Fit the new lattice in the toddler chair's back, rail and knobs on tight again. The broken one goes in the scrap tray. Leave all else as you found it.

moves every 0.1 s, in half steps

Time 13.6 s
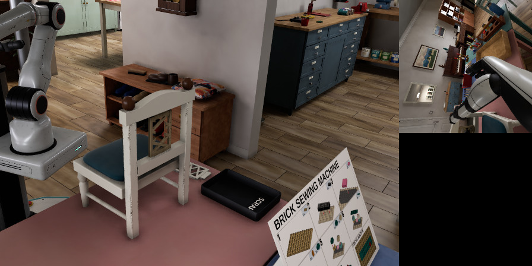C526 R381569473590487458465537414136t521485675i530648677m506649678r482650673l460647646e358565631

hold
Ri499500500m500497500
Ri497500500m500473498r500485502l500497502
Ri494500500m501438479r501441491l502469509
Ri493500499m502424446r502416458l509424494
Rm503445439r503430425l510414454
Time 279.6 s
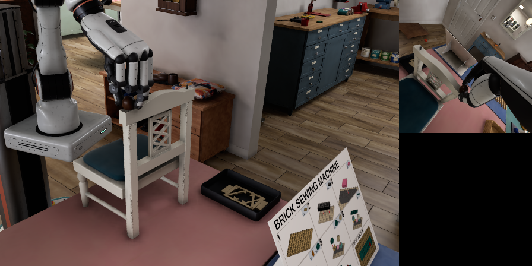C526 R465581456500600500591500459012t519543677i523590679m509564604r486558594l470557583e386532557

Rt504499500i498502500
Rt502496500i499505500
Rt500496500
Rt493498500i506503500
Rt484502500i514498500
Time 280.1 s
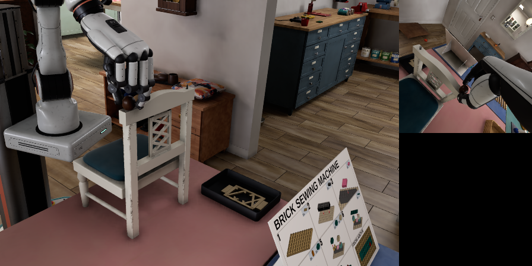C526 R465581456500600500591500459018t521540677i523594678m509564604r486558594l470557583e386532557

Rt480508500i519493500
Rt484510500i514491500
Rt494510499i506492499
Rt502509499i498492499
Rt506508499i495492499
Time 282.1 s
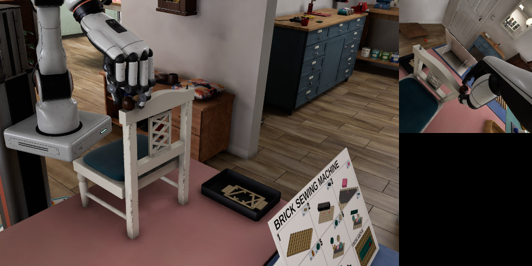C526 R465581456500600500591500459017t514540677i529594679m509564604r486558594l470557583e386532557

Rt482510500i517491500
Rt490510499i509491499
Rt499509499i501492499
Rt505508500i496492499
Rt506507500i495493499
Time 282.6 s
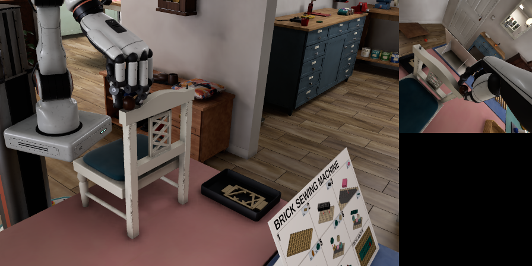C526 R465581456500600500591500459000t502551677i540581678m509564604r486558594l470557583e386532557

Rt506504500i496497500
Rt507503499i496499499
Rt509502500i495500499
Rt511501499i494500498
Rt512502499i492500499
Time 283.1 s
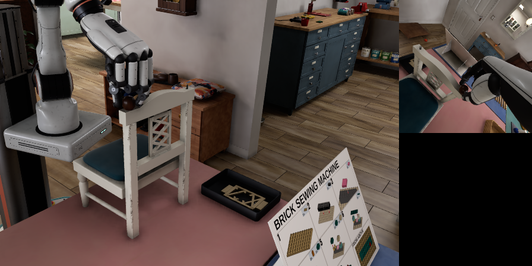C526 R465581456500600500591500459006t508547677i533586678m509564604r486558594l470557583e386532557

Rt513503499i491499499
Rt513504499i492497499
Rt512506499i494496499
Rt509506498
Rt505498499i498503500
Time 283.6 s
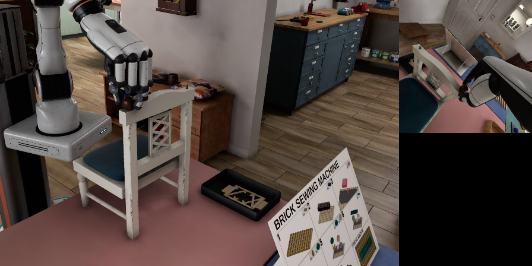C526 R465581456500600500591500459012t522543677i522590679m509564604r486558594l470557583e386533557

Rt503495499i499505500
Rt499496500i500505500
Rt491498500i508502500
Rt482504500i515497500
Rt480509500i518492500
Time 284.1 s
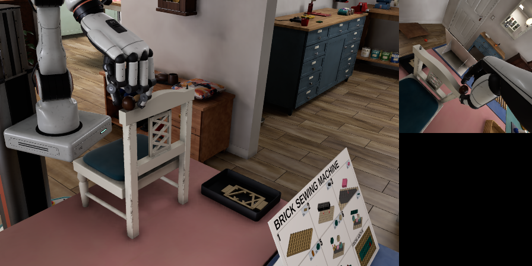C526 R465581456500600500591500459015t510541677i533592679m509564604r486558594l470557583e386532557

Rt486510500i512491500
Rt496509500i504491499
Rt504509500i498492499
Rt506508499i495492498
Rt506505500i496496499
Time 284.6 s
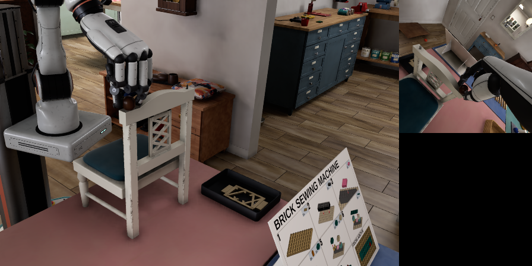C526 R464581456500600500591500459000t503551677i539581678m509564604r486558594l470557583e386532557

Rt507503499i497498499
Rt508502499i496499499
R500498503t510502499i494500499
Rt511502499i492501499
Rt513502499i491500499
